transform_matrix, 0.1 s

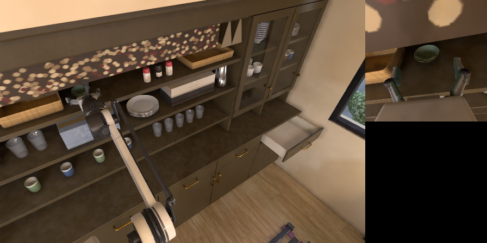R 769 575 1667, 76 59 -26, 62 -79 0, 126. Base. Camera -74 18 2272, 75 6 -66, 8 -100 1
matrix: 0.203 0.615 0.762 0.769 0.159 -0.788 0.594 0.575 0.966 0.001 -0.258 1.667; gripper: 0.126
base: 0.000 0.000 0.000

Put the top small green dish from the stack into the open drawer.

matrix: 0.201 0.615 0.762 0.785 0.159 -0.788 0.594 0.585 0.967 0.002 -0.256 1.664
